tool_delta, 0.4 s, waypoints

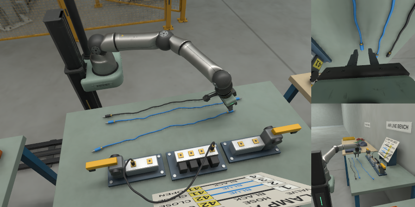R 342 763 617, 38 92 12, -29 0 96, 31. Base. Camera 821, -3 76 64, 100 3 0

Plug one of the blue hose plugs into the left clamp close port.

R500494547501500502500 B500500500
